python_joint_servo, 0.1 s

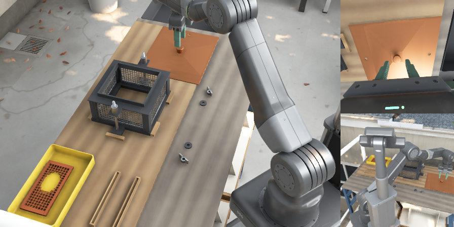R joints 93 58 43 0 79 -40, -35 -681 929, 0 0 -100, -79 -61 0, 46. Torso joints 418. Camera 689 357 1894, -37 -57 -73, -83 55 -1
arm.servo_j([1.615, 1.009, 0.747, 0.001, 1.387, -0.698])
arm.gripper.move(0.046)
torso.move(0.418)

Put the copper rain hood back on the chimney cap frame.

arm.servo_j([1.614, 1.017, 0.760, 0.000, 1.363, -0.697])
